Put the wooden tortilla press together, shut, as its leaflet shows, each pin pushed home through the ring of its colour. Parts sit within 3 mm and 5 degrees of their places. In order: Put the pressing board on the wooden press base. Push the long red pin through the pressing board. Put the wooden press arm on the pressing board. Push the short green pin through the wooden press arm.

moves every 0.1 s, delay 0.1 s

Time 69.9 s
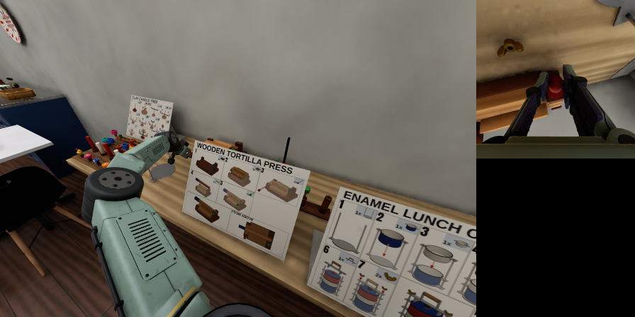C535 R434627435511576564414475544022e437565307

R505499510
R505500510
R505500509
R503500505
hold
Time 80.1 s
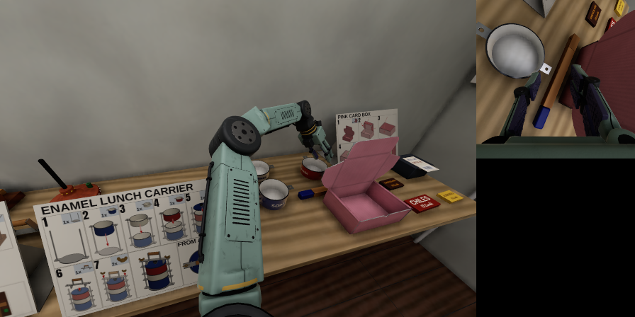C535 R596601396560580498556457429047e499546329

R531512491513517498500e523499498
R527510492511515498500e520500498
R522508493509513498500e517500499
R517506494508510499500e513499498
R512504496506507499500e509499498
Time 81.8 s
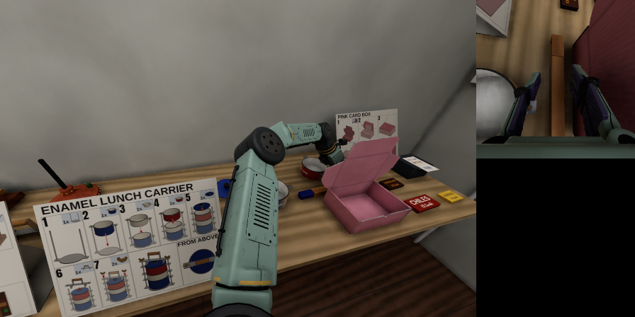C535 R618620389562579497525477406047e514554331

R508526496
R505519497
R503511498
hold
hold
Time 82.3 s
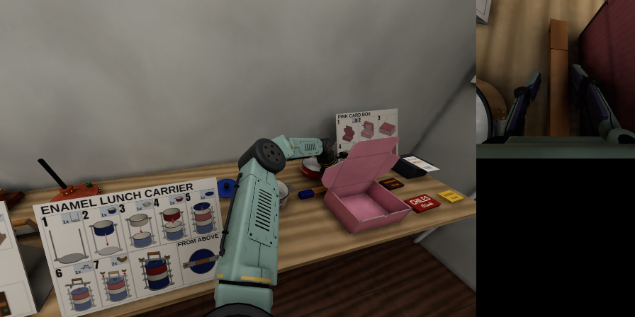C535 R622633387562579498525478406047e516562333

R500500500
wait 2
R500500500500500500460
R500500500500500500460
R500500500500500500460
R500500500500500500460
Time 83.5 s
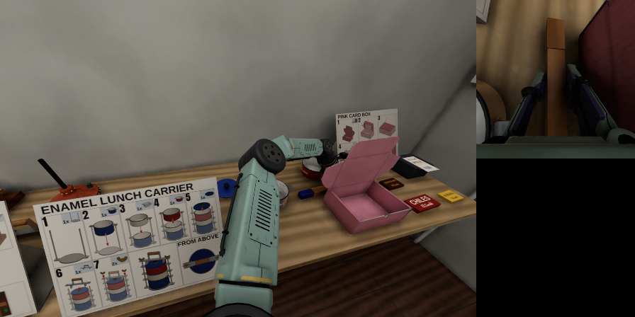C535 R622633387562579498525478406032e516562333

R499492502
R499484503
R499478504
R496467506
R491456506
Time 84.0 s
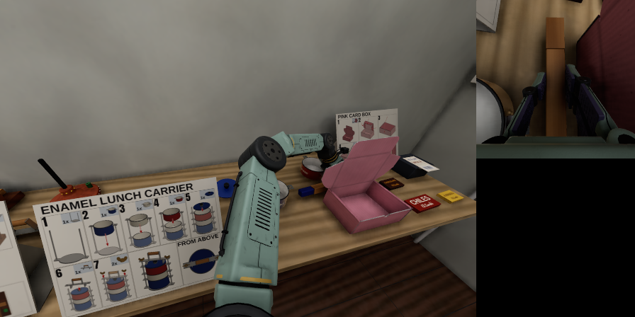C535 R621626389562579498525478406030e516560332

R487447507501501501500
R485445506
R484444506501501501500
R484445506e494487496
R483444505501501501500e493492497
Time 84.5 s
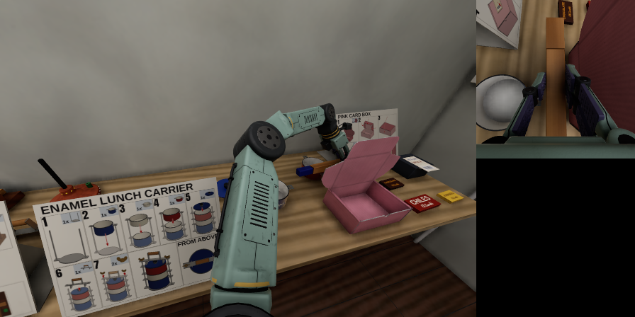C535 R614598392561579499524480405030e513549329

R482445505501500501500e495495498
R481446503501500502500e498495497
R479447501502500503500e501494497
R477448500502499503500e501492496
R474450498502499503500e501491496
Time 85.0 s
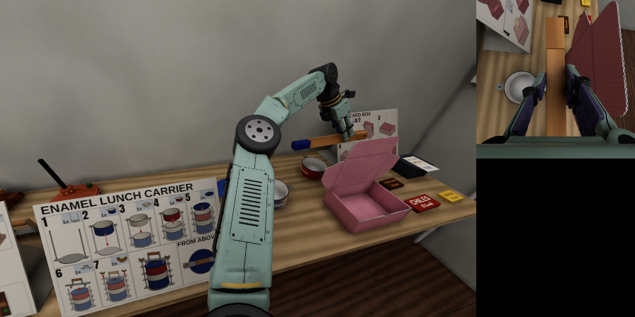C535 R604568394558581501525484405030e511545328

R470454495502499504500e496490496
R465460491502500505500e488490496
R467470489502500505500e482492497
R472480491502501504500e482495497
R481489494502502502500e486498499
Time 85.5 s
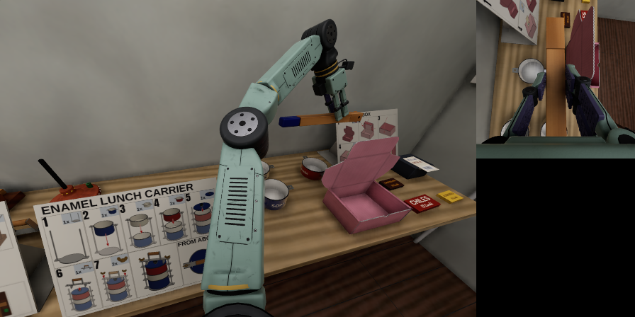C535 R587548390553585505527489404030e506540326

R492496497
hold
hold
hold
hold
B500502500
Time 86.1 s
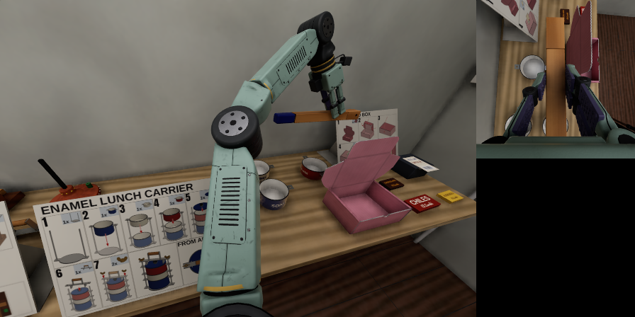C535 R584546389552585506525491404030e502539326

B500503500
B500505501
B499507501
B499508501
B499510501
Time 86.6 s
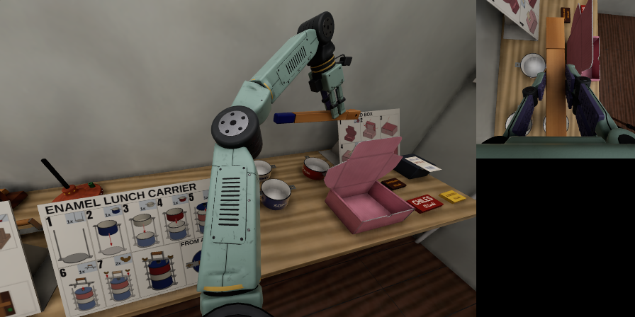C535 R584546389552585506525491404030e502539325

B499511501
B499513501
B499515502
B499517502
B498518502
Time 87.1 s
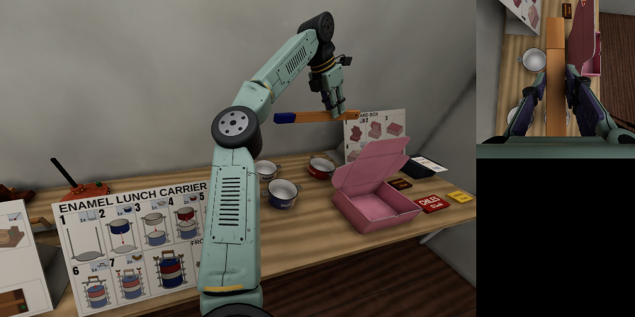C535 R584546389552585506525491404030e503539326

B498519502
B498521502
B498522502
B498523502
B498525503
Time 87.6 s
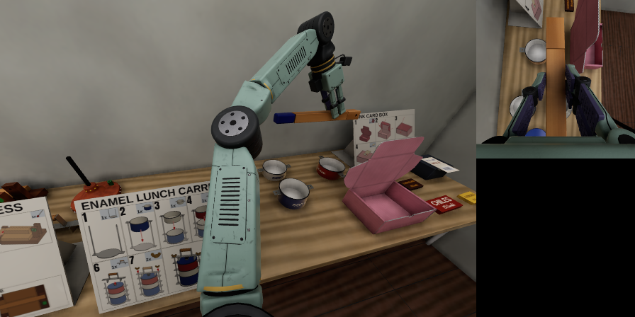C535 R584546389552585506525491404030e503539326

B498527503
B498529503
B498530503
B497531503
B497531503
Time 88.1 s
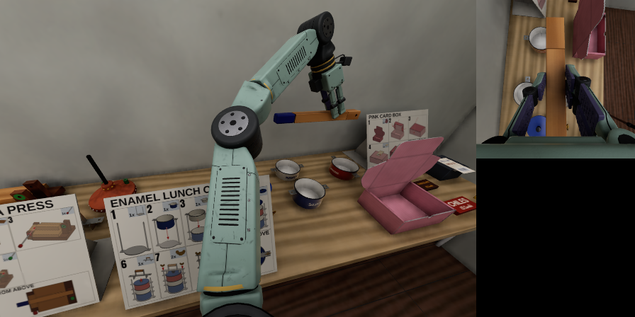C535 R584546389552585506525491404030e503539326

B497533503
B497535504
B497535504
B497537504
B497537504
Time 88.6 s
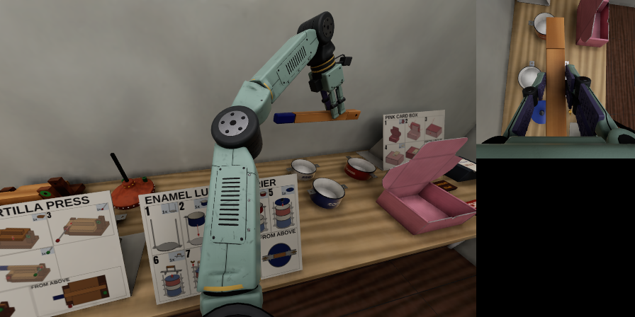C535 R584546389552585506525491404030e504539326

B497538504
B496539504
B496541504
B496541504
B497542504
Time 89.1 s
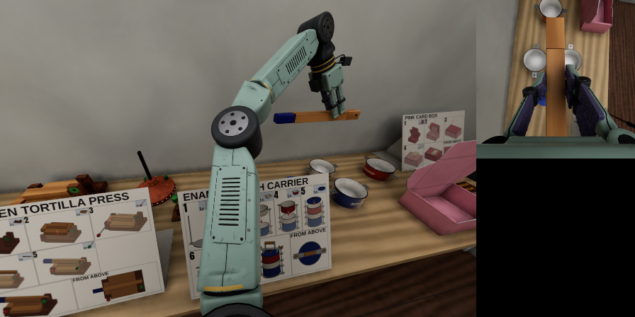C535 R584546389552585506525491404030e504539326

B497543505
B496544505
B496545505
B496545504
B496545505
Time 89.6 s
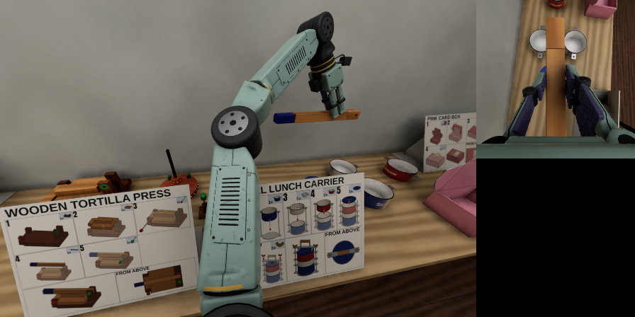C535 R584546389552585506525491404030e504539326

B496545505
B496547505
B496547505
B496546505
B496546505
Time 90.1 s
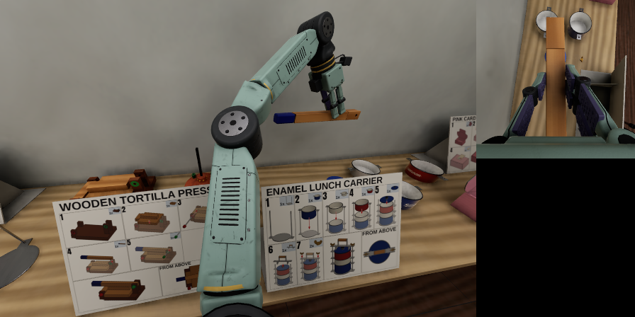C535 R584546389552585506525491404030e505539326

B496547504
B496548505
B496548505
B496547505
B496547505
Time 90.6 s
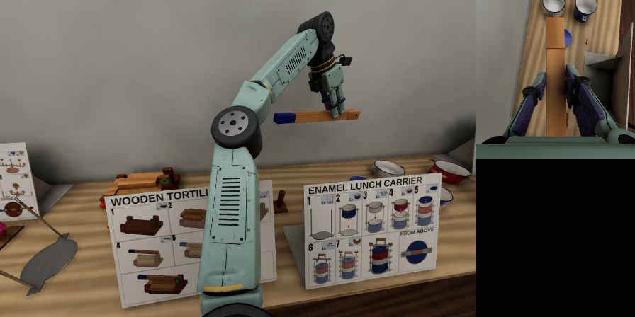C535 R584546389552585506525491404030e505539326

B496547505
B496546505
B496547505
B496547505
B496546505
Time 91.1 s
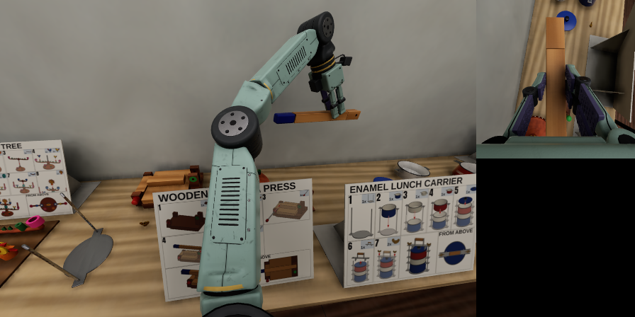C535 R584546389552585506525491404030e504539326

B496546505
B496545504
B496544504
B496544505
B496544505
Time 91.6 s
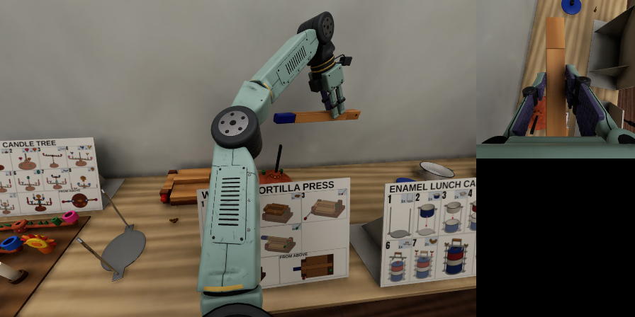C535 R584546389552585506525491404030e504539326

B496544504
B496542504
B496541505
B497541505
B497541504
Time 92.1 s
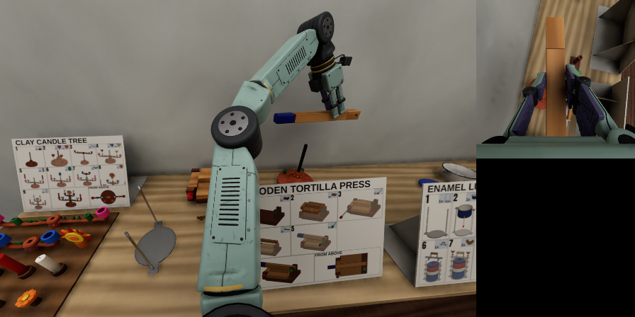C535 R584546389552585506525491404030e504539326

B497540504
B496537504
B497536504
B497535503
B497535503
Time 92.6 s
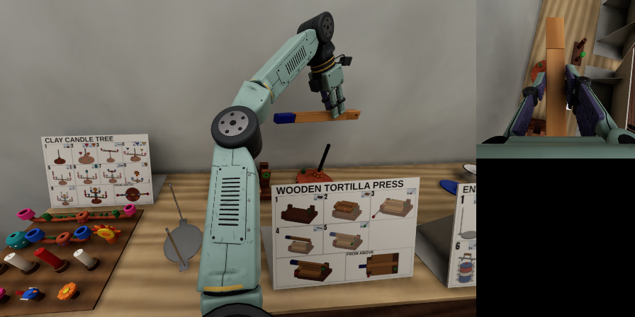C535 R584546389552585506525491404030e504539326

B497534504
B497533504
B497531503
B497530503
B498528503
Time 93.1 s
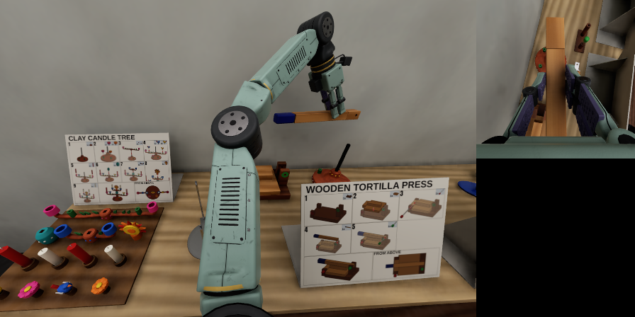C535 R584546389552585506525491404030e503539326

B498527503
B498525503
B498524502
B498523502
B498522502
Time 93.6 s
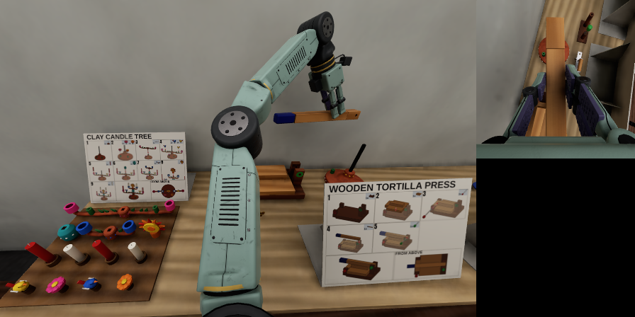C535 R584546389552585506525491404030e503539326

B498520502
B499518502
B499517502
B499515502
B499514501
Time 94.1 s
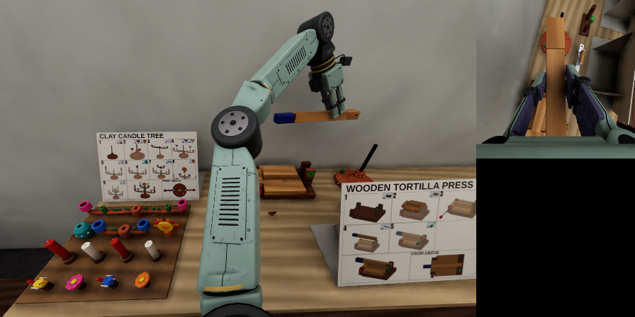C535 R584546389552585506525491404030e503539326

B499512501
R500500500 B499510501
B499508501
B499507501
B499506501
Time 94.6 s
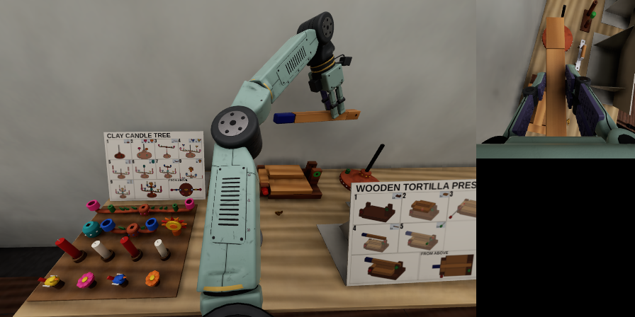C535 R584546389552585506525491404030e502539326

B500504501
hold
hold
hold
hold
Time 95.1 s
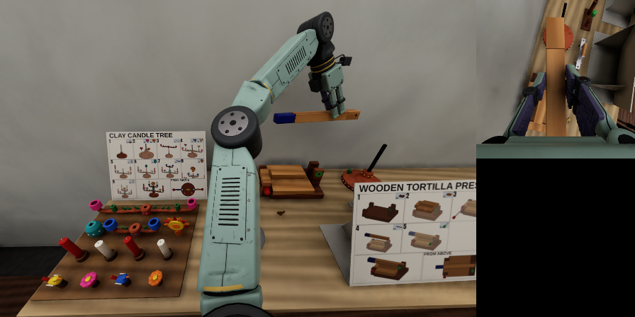C535 R584546389552585506525491404030e502539326

hold
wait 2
R499501500
R496504501501502500500
R491510501501504499500e484502501
R487516500501506499500e476502499
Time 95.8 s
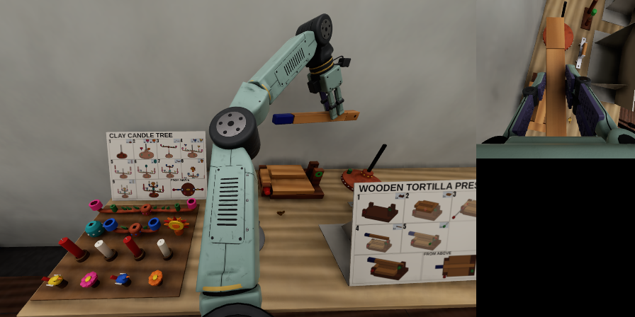C535 R583547389552585505523492403030e501540326

R483522498502506499500e468503499
R482528495502507499500e464505497
R480532492502507499500e460504494
R477536489502507499500e457503490
R476538485502506498500e456503488
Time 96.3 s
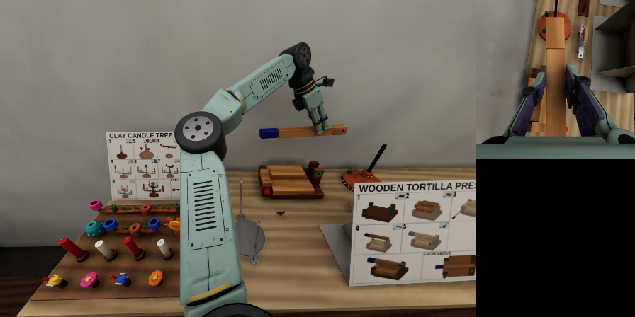C535 R574562386555583503512495401029e483542325

R476541482501505498500e457503485
R476541479501505499500e461501483
R477537477501504499500e465499481
R479533477501503499500e470498481
R482528479501502500500e476497483
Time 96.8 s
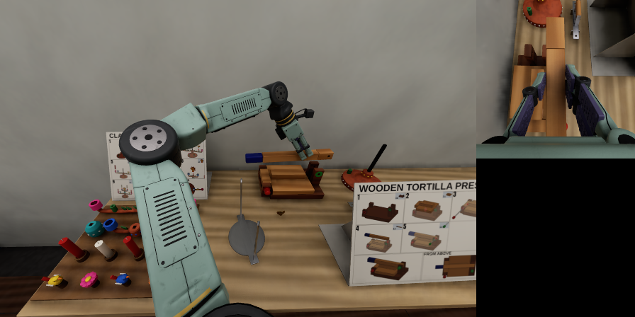C535 R561583376558581501504499400030e461543316

R486522483e482496485
R490516487500501500500e488496489
R494509492
hold
R499500499
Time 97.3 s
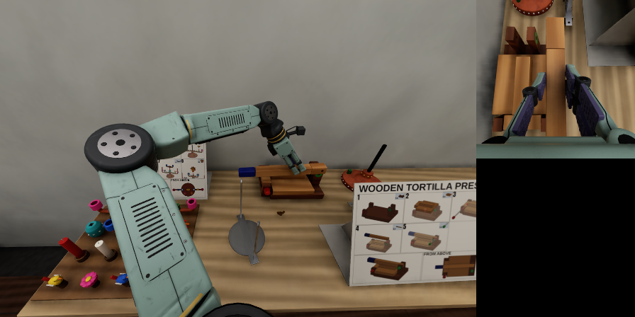C535 R556593368559581501502499400029e451542309

hold
hold
R505500512e506513512
R511501526500501500500e514527525
R517504538e524532532
R519505542e531523529
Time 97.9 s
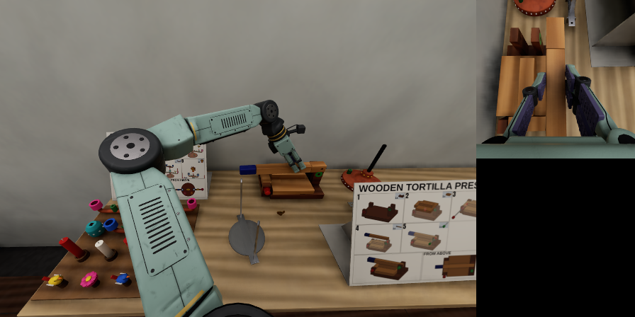C535 R558593374559581500501499400029e454547314

R517508537e531514523
R513511528e524510515
R507514517e513509509
R502516507e503507504
R501510501501500500500e499503501
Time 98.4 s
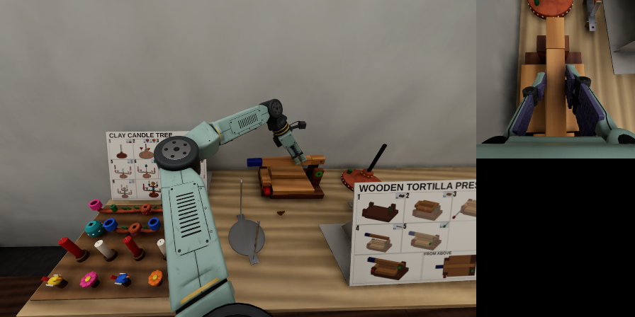C535 R565597390559581499500499400029e467557325

hold
hold
hold
R499500501
R499502501499500500500
R499505500
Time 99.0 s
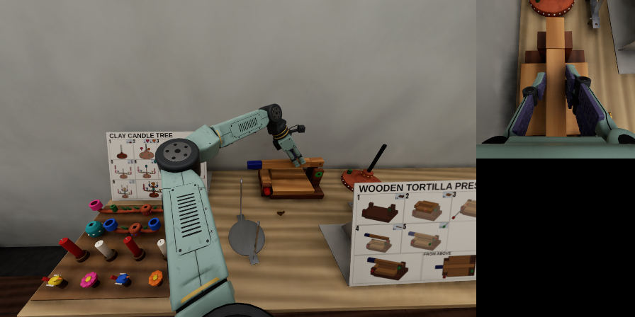C535 R566601391559580500500500400029e467558326

R499507500
R499510500
R500514500
R500515500
R500514500
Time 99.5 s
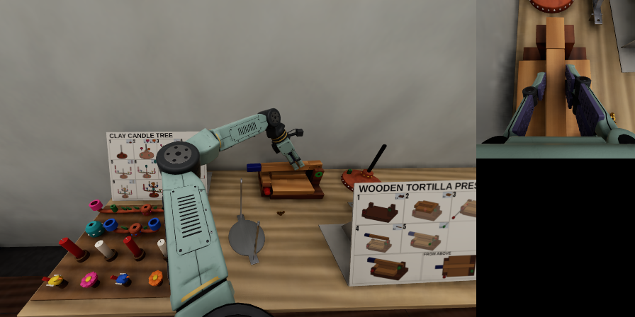C535 R565605391560580499500499400029e466561326

R500510500
R500506500
hold
hold
hold
R500503500500500499518
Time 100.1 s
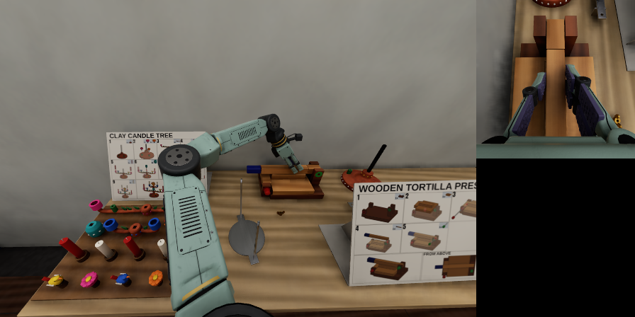C535 R565610391559581499500499400030e466563327

hold
hold
hold
hold
hold
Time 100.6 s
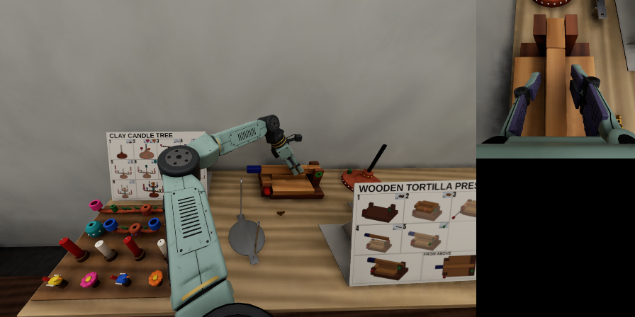C535 R565611391560580499500499400048e466563327

R498495500
R495486500
R492477500
R491472500
R496471499500500501506
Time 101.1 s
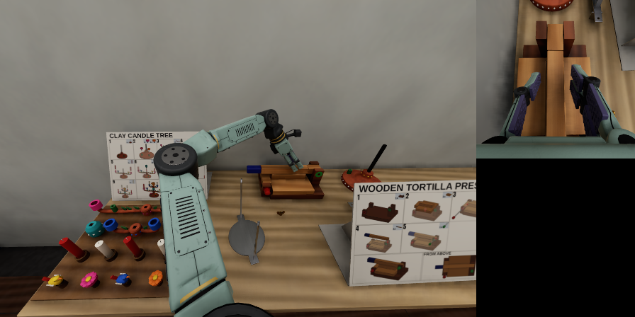C535 R563604391560580499500499400048e465561326

R505473496500501501500
R520478491500502502500
R535483485500502503500
R547488481500503504500e533482505
R549493480500503504500e536486506
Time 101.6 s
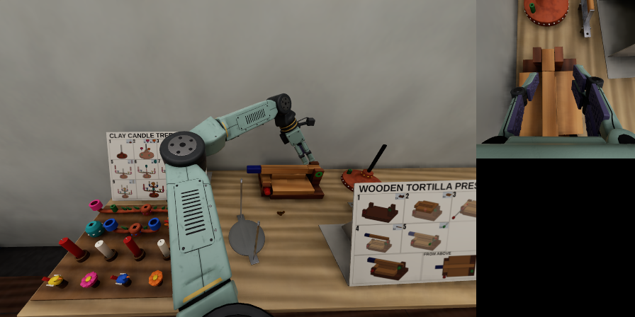C535 R573592386557582498498499400054e471554326

R545495481500502503500e532498508
R534498486501501502500e522505507
R521500491500501501500e514503504
R509500496500501500500
hold
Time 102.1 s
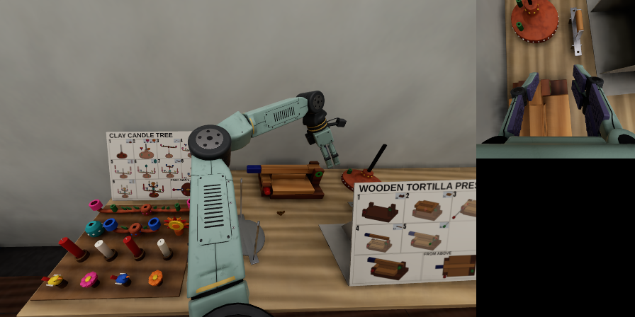C535 R591590379553585496495498400054e485551329

hold
R500500500
B500498500
B499494500
B499487501
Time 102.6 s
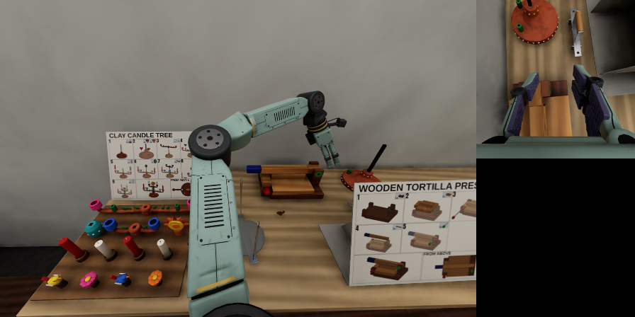C535 R591590379553585496494499400054e486551329

B498480502
B498474502
B497469502
B497464502
B497461502
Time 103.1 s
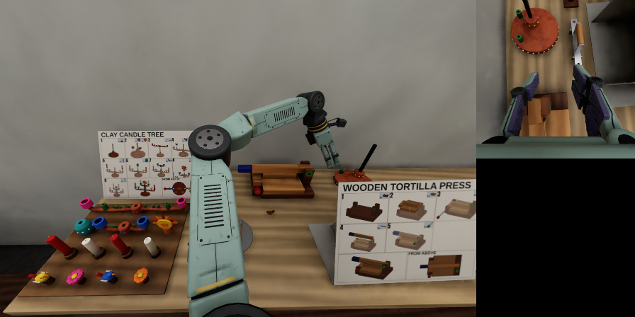C535 R591590379553585496494499400054e486551329

B497460503
B496460503
B496460503
B497463502
B497465502
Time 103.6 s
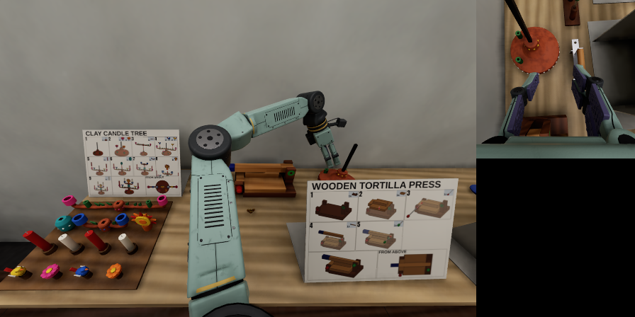C535 R591590379553585496494499400054e484551330

B497468502
B498473502
B499480502
B499486501
R499500500 B499493500
